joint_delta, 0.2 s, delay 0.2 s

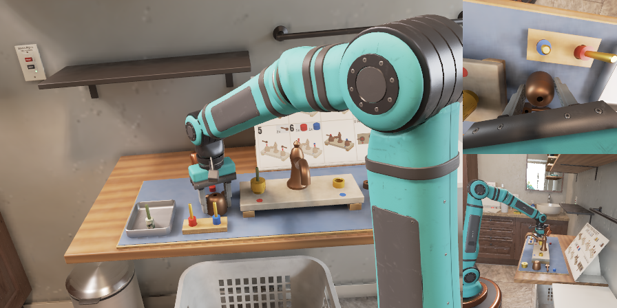R joints -26 4 114 0 62 14, 596 260 791, 0 0 -100, -21 98 0, 55. Camera -289 292 1364, 90 -8 -44, -14 -99 -9

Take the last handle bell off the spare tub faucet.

R500501502500498499519
